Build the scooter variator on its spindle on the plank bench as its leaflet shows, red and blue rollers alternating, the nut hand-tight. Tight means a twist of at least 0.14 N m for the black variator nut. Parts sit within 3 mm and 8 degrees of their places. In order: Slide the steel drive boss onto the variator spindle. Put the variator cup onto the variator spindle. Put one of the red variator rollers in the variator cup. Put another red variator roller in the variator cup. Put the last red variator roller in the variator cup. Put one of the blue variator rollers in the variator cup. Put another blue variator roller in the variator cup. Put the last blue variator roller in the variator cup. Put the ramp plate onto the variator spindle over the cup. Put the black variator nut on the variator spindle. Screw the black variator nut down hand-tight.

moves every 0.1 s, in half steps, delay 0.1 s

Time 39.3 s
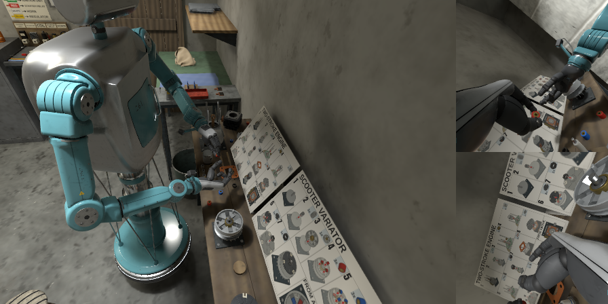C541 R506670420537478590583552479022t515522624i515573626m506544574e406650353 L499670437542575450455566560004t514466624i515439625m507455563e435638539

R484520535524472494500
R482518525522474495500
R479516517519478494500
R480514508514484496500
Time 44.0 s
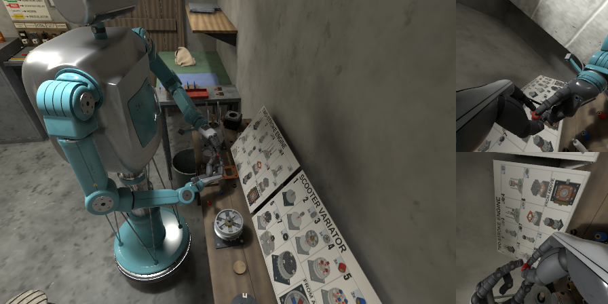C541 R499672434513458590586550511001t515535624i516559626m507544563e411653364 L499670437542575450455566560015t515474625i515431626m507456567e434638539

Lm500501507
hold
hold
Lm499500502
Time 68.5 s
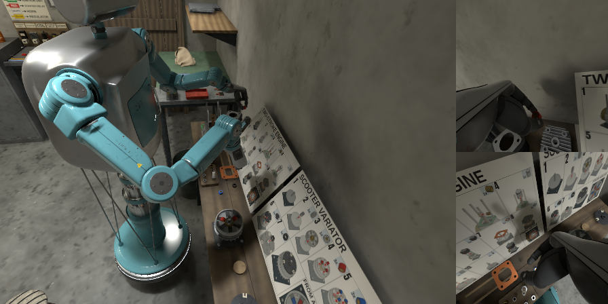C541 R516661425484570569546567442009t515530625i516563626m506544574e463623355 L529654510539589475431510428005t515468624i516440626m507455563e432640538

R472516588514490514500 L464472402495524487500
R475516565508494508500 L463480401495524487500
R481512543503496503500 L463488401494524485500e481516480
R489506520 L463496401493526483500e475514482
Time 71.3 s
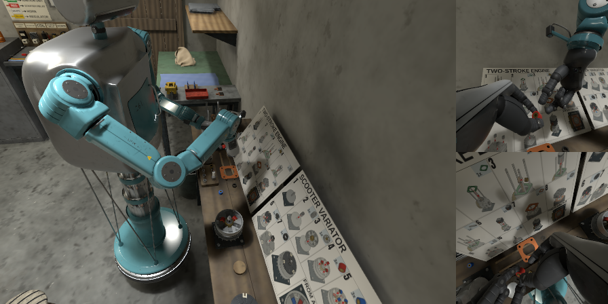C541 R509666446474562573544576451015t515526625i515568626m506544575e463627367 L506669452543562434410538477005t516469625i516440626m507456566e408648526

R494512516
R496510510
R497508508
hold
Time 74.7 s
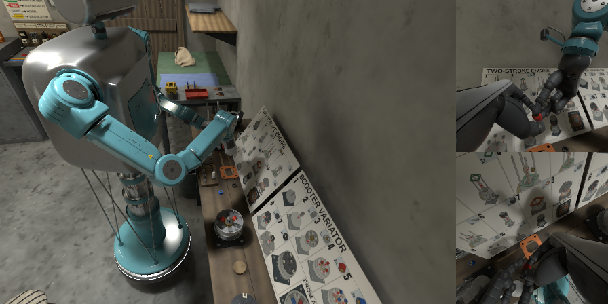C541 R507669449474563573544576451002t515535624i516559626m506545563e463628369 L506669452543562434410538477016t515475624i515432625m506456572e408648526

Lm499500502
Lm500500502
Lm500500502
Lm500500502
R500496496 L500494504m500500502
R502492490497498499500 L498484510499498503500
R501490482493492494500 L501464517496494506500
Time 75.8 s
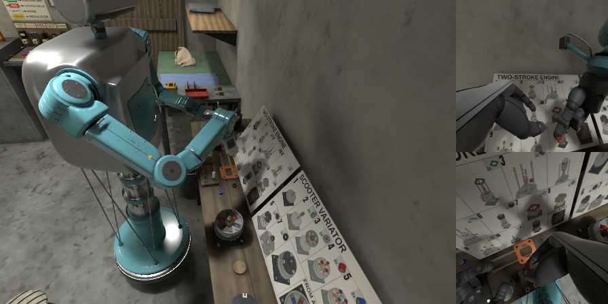C541 R507666441471572563557566451002t515535624i516559626m506545563e464625363 L510655461545562435411527464016t515475624i515431625m506457574e414646532

R496488432482472484500 L542458584493476520500e537474541
R496488422480472482500 L543476597495478519500e528470547
R497488415480472482500 L540492602499480518500e521466550
R498488408480472484500 L539506605500480515500e516464548
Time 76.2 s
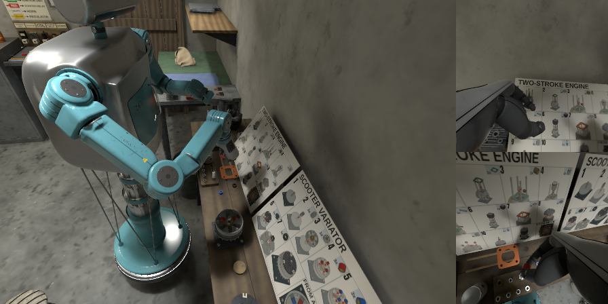C541 R506664422470585544576549457002t515535624i516559626m506545563e464621351 L519649483546566441415512448016t515475624i515431625m506457574e420639542

R500488400480472484500 L539516603500480515500
R501490398482472484500 L536524602502482514500
R503492397482472484500 L535530600504482516500
R504496396481472486500 L534540598504482516500
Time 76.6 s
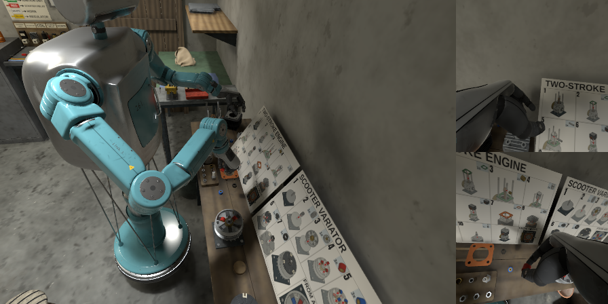C541 R506662400474593526589534468002t515535624i516559626m506545563e458615335 L527655505545572447422504438016t515475624i515431625m506457574e422633550

R505500398481474486500 L534546596504482516500e515476520
R506506400480474484500 L532552593506484515500
R506510404480472484500 L531558589508482514500
R509516412482472484500 L530566583511482515500
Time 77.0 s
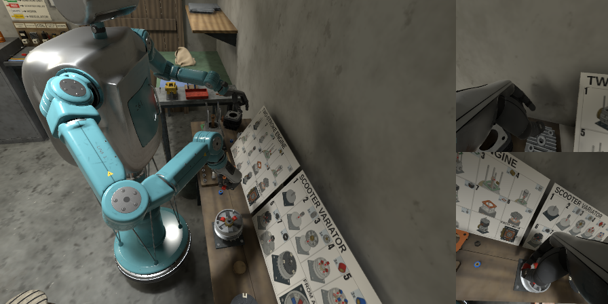C541 R508664381480597510596522481002t515535624i516559626m506545563e448610322 L533665522544578455429499430016t515475624i515431625m506457574e425629552

R512522419482472484500 L530572576511480515500
R512530430480472484500t502511497e465482469 L528580566513480516500
R512536441480472484500 L524588557513480516500
R512540456483474485500 L520592544514480514500
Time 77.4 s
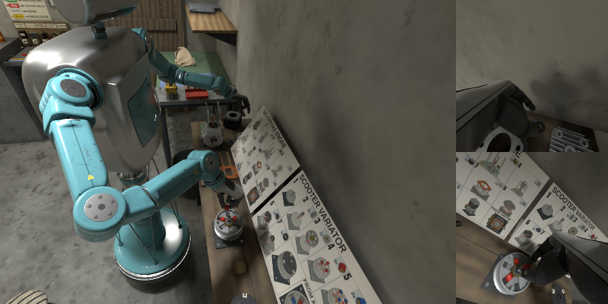C541 R511670364493599492600508502002t516535624i516559626m506545563e441606316 L539684538539587468441497419016t515475624i515431625m506457574e432632547

R511544469486478486500 L519590529513482510500
R510542483489482489500 L512572514510488509500
R509540490492486492500 L507548506507492506500e523510473
R505534496495490493500 L503524501
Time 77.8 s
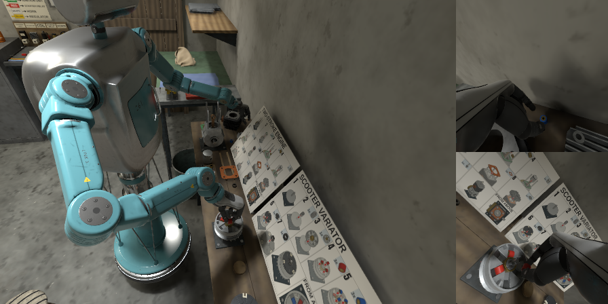C541 R513678361500599485599502513002t516535625i516559626m506545563e438609316 L541697542536590476447499415016t515475624i515431625m506457574e439637538

R502528499 L502510499
R502520499
R502512499
R500506500
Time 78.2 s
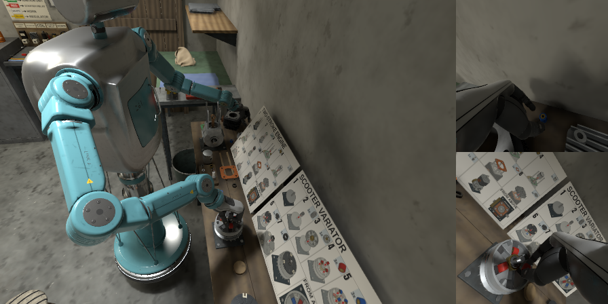C541 R514683360502599484599500515002t516535625i516559626m506545563e438611316 L541698542536590477448499415016t515475624i515431625m506457574e440637538

hold
hold
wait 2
R500502500497500499500 L503506503502500499500
R500506500 L508514503
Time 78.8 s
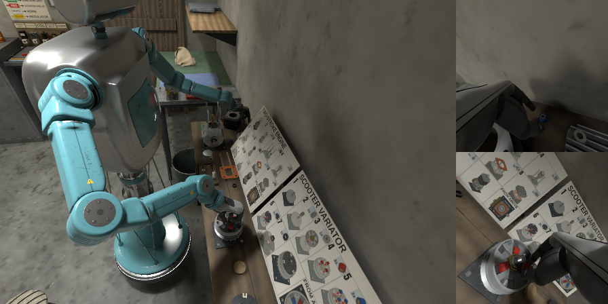C541 R514683360502599483599500515002t516535625i516559626m506545563e438611317 L541698542537590477448500415016t515475624i515431625m506457574e440637537

R500510500 L512522504
R500510500 L514526503
R500510500 L513524499
L509522496
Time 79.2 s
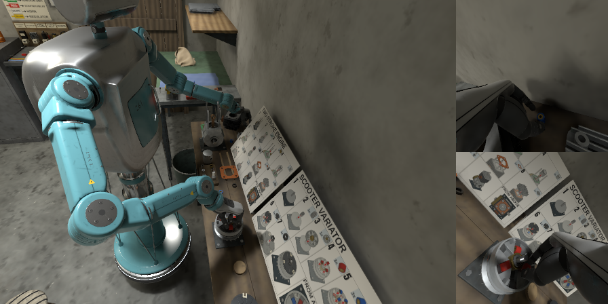C541 R514685361503599483599500515002t516535625i516559626m506545563e438612317 L544703542537590477448500415016t515475624i515431625m506457574e444638534

R500504500 L507518495
L505512496
L502506499
hold
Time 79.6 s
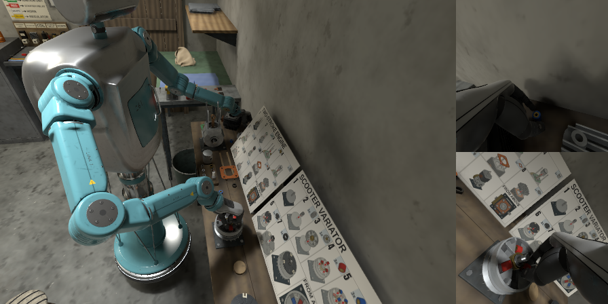C541 R514686361503599483599500515002t516535625i516559626m506545563e438612317 L545706541537590478448500415016t516475624i515431625m506457574e446638532

hold
Rt501506498i500494498 Lt499495500i500504500
Rt500499500i500499500
Ri500501500 Lt499495500i500504500
Rt500499500i500502500 Lt500495500i500504500
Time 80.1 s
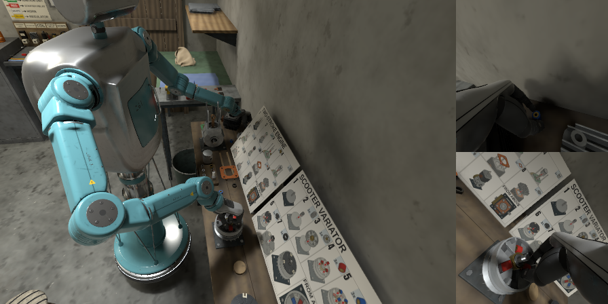C541 R514686360503599483599500515005t516533625i516560626m506545563e438612317 L545706541537590478448500415010t515471625i515435625m506457574e446638532

Rt500498500i500502500 Lt500495500i500504500
Rt500497500i500503500 Lt500495500i501504500
Rt500497500i500503500 Lt499494499i500504500
Rm500498503 Lt499497499i500502500
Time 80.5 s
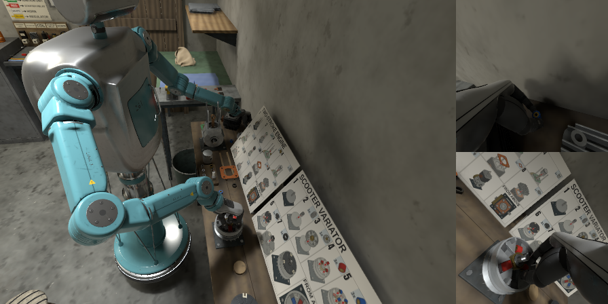C541 R514686360503599483599500515009t516530625i516563626m506545563e438612317 L545706541537590478448500415005t516468625i515438626m506456574e446638532

Ri499501500m500499503 Lt500494498i501506498m500500499
Rm500499507 Lt501491497i502509497m500500497
Rm500501505 Lt500494498i501505498
Rm500500504 Lt500496499i500503499m500500497
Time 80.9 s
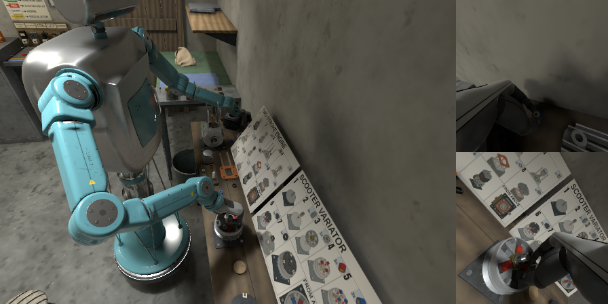C541 R514686361503599483599500515009t515530625i515564626m506544569e438612317 L545706541537590478448500415004t516467624i516439625m507456572e446638532

Rm500500502 Lm500500497
Rt500501500m500500502 Lm500500497
Rm500500502 Lm500500497
R500498500m500500502 L500498500
R500492500m500500502 L502490499
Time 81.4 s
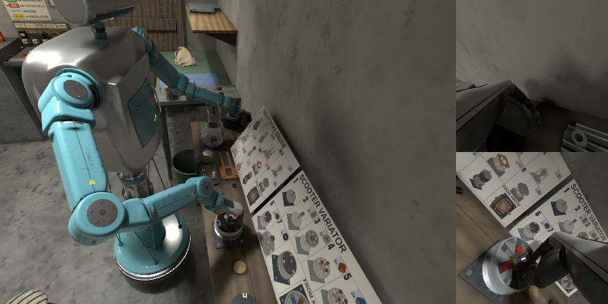C541 R514685361503599483599500515008t516530625i515564626m506544572e438612317 L545706541537590478448500415005t516467624i515438625m507456568e445638532

R499484503m500500502 L502478499
R499468507503502503500 L502452499
R499450513504506505500 L501428497501502497500
R498434522508512510500 L501408491500506496500e477482544
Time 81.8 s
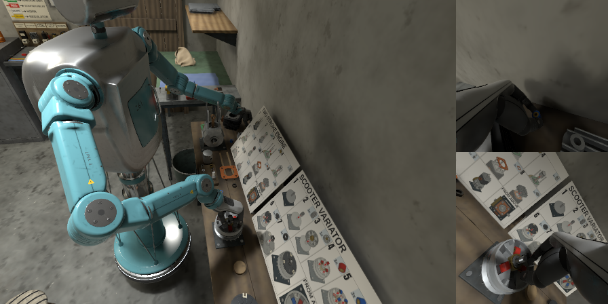C541 R513681361501599484599501514008t516531625i515564626m506544574e439610316 L545699541537590478448500415005t516467624i515438625m507456567e443637535

R495428530514518514500 L498398484501512491500t501495499i501505499m500500499e477476549
R496428538518522516500 L492396471500516489500t501493498i501506498m500500498e472476546
R496436547518524518500 L489400457501520487500i501507498e471480540
R494450554521524519500e538492519 L483408444500522485500t501492498i501508498m500500497e473484533
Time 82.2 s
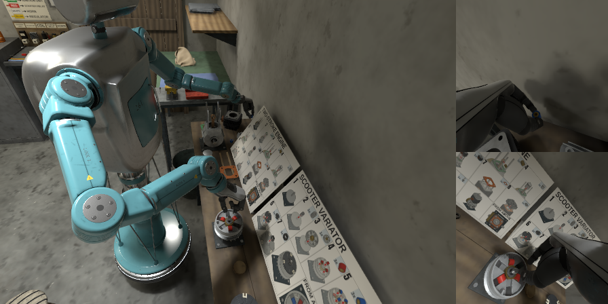C541 R512665370489599497599511499008t516531625i515564626m506544574e444606318 L544675535542587475439506421004t516467624i516438625m507456566e437632545

R494462559521526519500e539496525 L479416435500522485500t501491497i501509497m500499498e474486526
R494472563519526520500 L476424426498522486500t501490497m500499498
R493482566519526520500 L473434420498522486500i502510497
R494492568521524519500 L469444411498522486500
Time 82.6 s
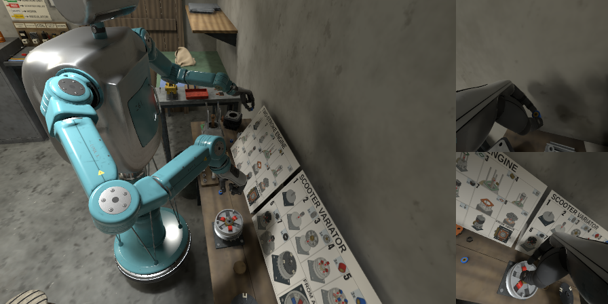C541 R510659382477597512596525485008t516531625i515564626m506544574e451607323 L540660522546583469430512430004t516467624i515439625m507455564e433631549

R494498570521524519500 L466452408498522486500
R495504571519524520500 L464460404496520486500e490512491
R495510571519524520500 L463468401497520488500
R496514569521524519500 L463474401497520488500
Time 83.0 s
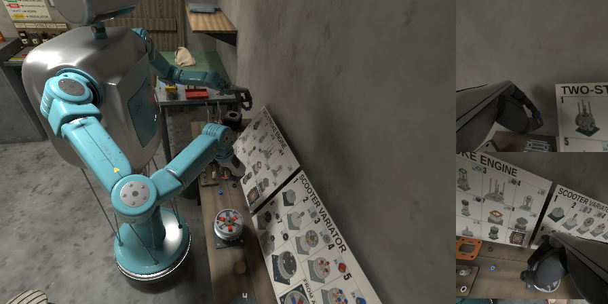C541 R508658397467589531587541474008t516531625i515564626m506544574e458612332 L533651503549578461422519440004t516467624i516439625m507455563e430634546

R497516566521526519500 L462480399497520488500t501492498i501508498m500500499
R500518563520526518500 L461488397495520489500t501495499i500505499e492528466
R502518562518524518500 L460496398495520489500t501496499i500504499m500500501e492528464
R505518559519524520500 L460502398495520487500m500501503e486530460
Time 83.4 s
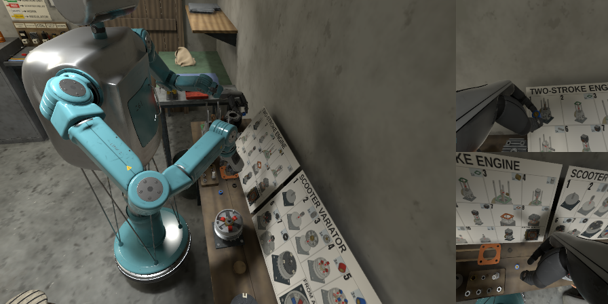C541 R508661412463579550575557466008t516531625i515564626m506544574e460617341 L525647481549573452416525451005t516467624i516438625m507455563e429640539

R505518554521526519500 L460510398495522487500
R507518549521526519500 L460518400493522488500t500496499
R510516544521524519500e505514528 L459528402493522488500
R514512538518522518500e504510526 L462540410493522488500
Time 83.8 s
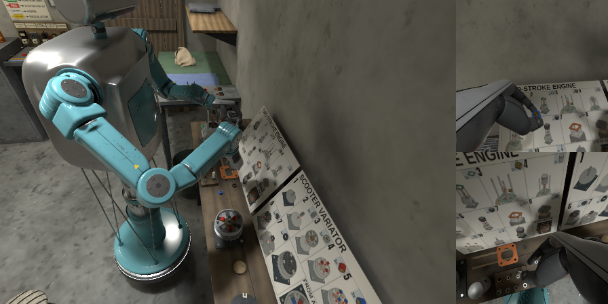C541 R510665425463562569557574464008t516531625i515564626m506544574e462621348 L516650457547566441412532465005t516467624i516438625m507456566e424646529

R515508531518522516500e503512523 L466552419491522489500t500495499i500505499m500500501
R514506522514518514500 L471560436491520489500
R510502513510512509500 L476562454492516490500
R505500507 L483556470495512493500i501506498
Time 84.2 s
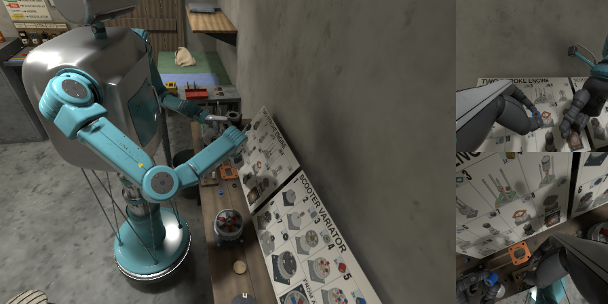C541 R512666430466552579545582465008t516531625i515564626m506544574e462623352 L510660444544559432411537474004t516467624i515438626m507456566e416650522

L489548485
L496536495
L498524501
L500510500
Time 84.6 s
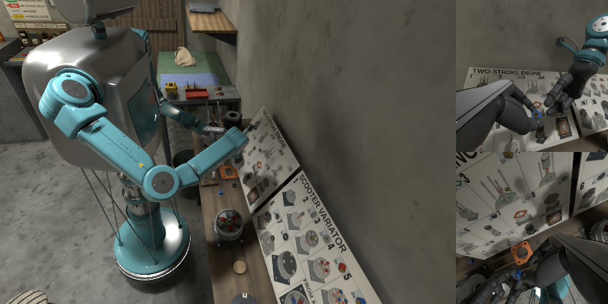C541 R513665430467551580544583466008t516531625i515564626m506544574e462624352 L508669440542557430410538477004t516467625i515439625m507456566e412651518

hold
hold
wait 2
R498504505t500495500i500504500
R496506510i500505500
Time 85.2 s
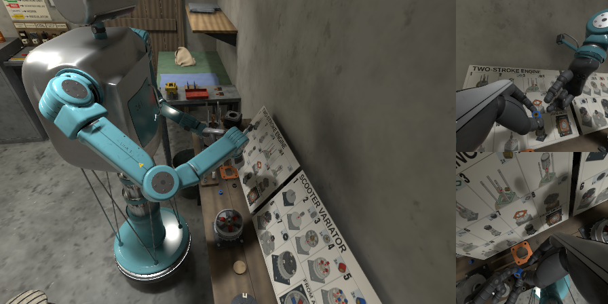C541 R513665430467551579544583465008t516530625i515564626m506544574e462624352 L508669440542557430410538477004t516467625i515439625m507456566e412651518

R492510518
R490512522
R490514522
R492512518
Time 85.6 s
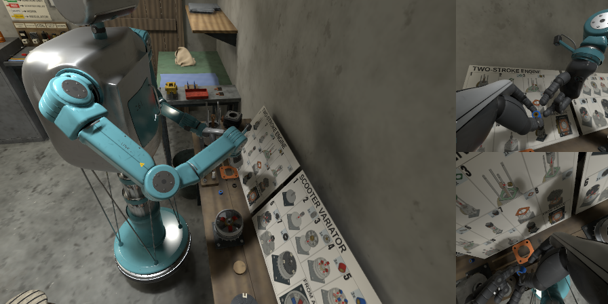C541 R511668435467551579544583466015t515526625i515568626m506544574e462625355 L508669440542557430410538477004t516467625i515439625m507456566e412651518

R496508512
R497504508
R498502505
hold
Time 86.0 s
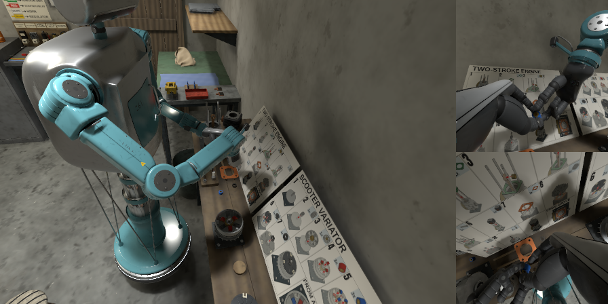C541 R510669437467551579544583465015t515526625i515568626m506544574e462626356 L508669440542557430410538477004t516467625i515439625m507456566e412651518

hold
hold
Rt500507500i500494500
hold
Rt500507500i500493500
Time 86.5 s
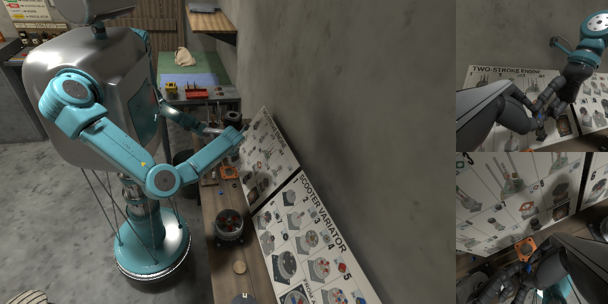C541 R510669437467551579544583465008t516531625i515564626m506544574e462626356 L508669440542557430410538477004t516467625i515439625m507456566e412651518

Rt500506500i501493500
Rt500505500i501493500
Rt500505500i501493500
Rt500503498i500495498 Li500504499
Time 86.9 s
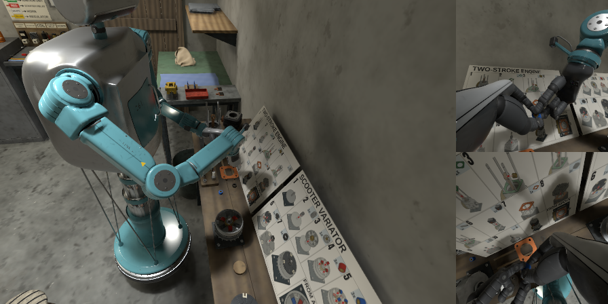C541 R510669437467551579544583465003t516534625i516560627m506544574e462626356 L508669440542557430410538477004t516467625i515439625m507456566e412651518

R500500500t500507497i501491496m500500498
Rt501511496i502488495m500500497
hold
Rm500500497
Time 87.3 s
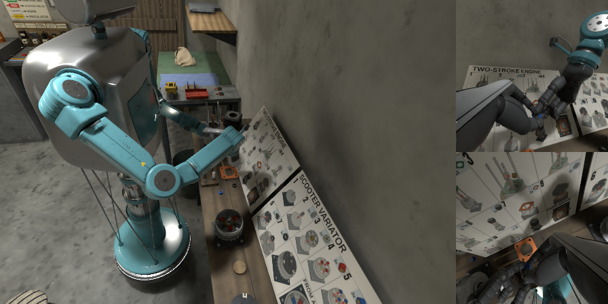C541 R510669437467551579544583465002t516534624i516558626m506544571e462626356 L508669440542557430410538477005t516467625i515438625m507456566e412651518

Rm500500497
Rm500500497
Rm500500497
hold
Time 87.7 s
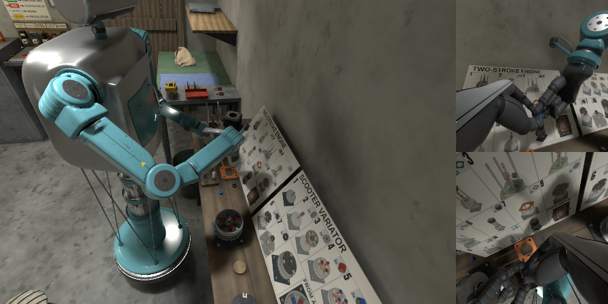C541 R510669437467551579544583465002t516535624i516559626m507544567e462626356 L508669440542557430410538477005t516467625i515438625m507456566e412651518

Rm500500497 Lt500497499i500504499
Lt500499500i500501500
Lt500501500i500499500
Rm500500497 Lt500501500i500499500
Lt500502500i500498500
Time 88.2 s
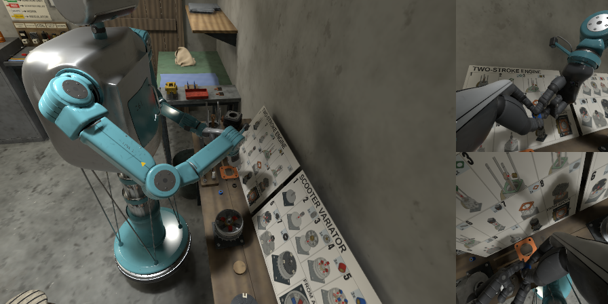C541 R510669437467551579544583465002t516535624i516559626m507544565e462626356 L508669440542557430410538477006t516468625i515437625m507456566e412651518

Lt500503500i500497500
Lt500506500i500494500m500500501
Li500496500m500501503
Lm499500505
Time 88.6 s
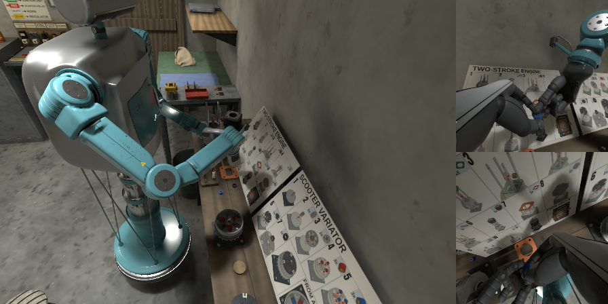C541 R510669437467551579544583466002t516534624i516558626m507544563e462626356 L508670440542557430410538477014t516474625i515432625m507457568e412651518

Lm499500505
Lm500500505
Lm500500502
Lm500500502
hold
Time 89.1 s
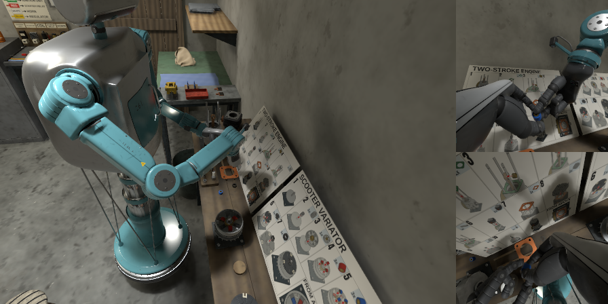C541 R510669437467551579544583465002t516534624i516558626m507544563e462626356 L508669440542557430410538477015t516475625i515432626m506457574e412651518

hold
R503496492 L498496505t499500500
R506490484498500501500 L495492509501502502500
R508482468493500499500 L493490505504506505500e527488539
R509476455486498497500 L494492496509508511500
R506476441479496496500 L500506474516510517500
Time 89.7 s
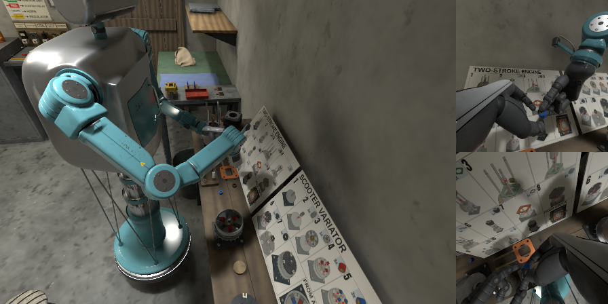C541 R511667432467554578544581463002t516534624i516558626m507544563e462623353 L507668441539560430409537480015t515475625i515432626m506457574e417649524

R501478435472496494500 L503522451522512521500
R493486427465496493500 L504540436525512524500
R489492422462494492500 L502552432526512526500
R482498416462494492500 L498564438528512525500
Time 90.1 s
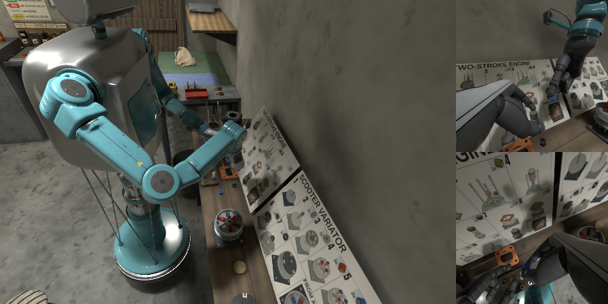C541 R511664415468573561550567446002t516534624i516558626m507544563e463618346 L507676429521577439403522494015t515475625i515432626m506457574e432649518

R480502411462494492500 L495572446527510523500e555496445
R478508405461494490500 L492576456525508524500
R477514403461496490500e480478452 L490574465524506522500
R476520402461496490500 L490560476518506518500
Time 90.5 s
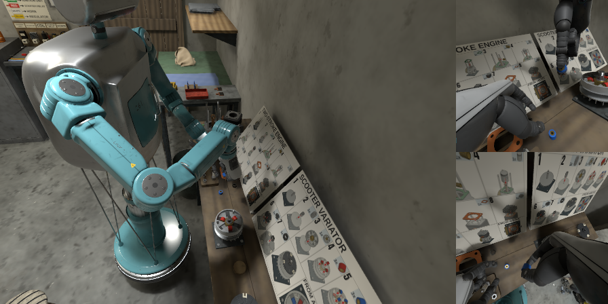C541 R507665397472587540556549433002t516535624i516558626m507544563e460614336 L505690421505588452400507502015t515475625i515432626m506457574e441648507

R480524400461496490500 L492540486511504511500
R485530407463496489500 L496520495507502506500
R492534414463498489500
R502536426466498490500
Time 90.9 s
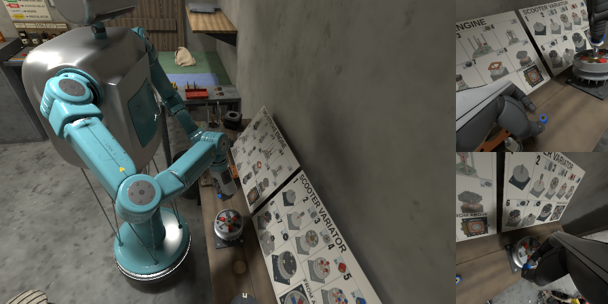C541 R504672374479597512561522424002t516534624i516558626m507544563e454612329 L503698419498591459400499504015t515475625i515432626m506457574e443648503

R510534440470500491500
R517532458475500491500
R519530473479500491500
R514528486487500495500
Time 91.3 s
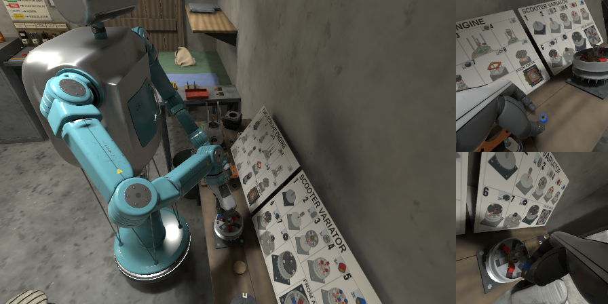C541 R506678364485599495562505422002t516534624i516558626m507544563e454614330 L503698419498591459400499504015t515475625i515432626m506457574e443648503

R508526492492500497500t502511497i501490497m500501500e506504510
R504518498
R503512501
hold
